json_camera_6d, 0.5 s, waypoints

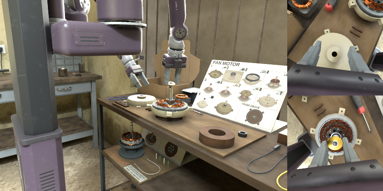R 127 -64 966, -7 89 46, 97 -5 25, 38. L -5 -61 1220, 52 84 -15, -55 19 -82, 69. Base. Camera 352, 1 -97 -24
{"right": {"position": [0.127, -0.064, 0.966], "rotation": [-0.248, -0.462, 0.851, 0.966, -0.053, 0.253], "gripper": 0.038}, "left": {"position": [-0.005, -0.061, 1.220], "rotation": [0.658, -0.503, -0.560, -0.545, 0.195, -0.815], "gripper": 0.069}, "base": [0.000, 0.000, 0.000]}

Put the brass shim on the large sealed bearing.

{"right": {"position": [0.127, -0.062, 0.967], "rotation": [-0.251, -0.428, 0.868, 0.966, -0.052, 0.253], "gripper": 0.028}, "left": {"position": [-0.004, -0.061, 1.221], "rotation": [0.658, -0.503, -0.561, -0.545, 0.195, -0.815], "gripper": 0.069}, "base": [0.000, 0.000, 0.000]}
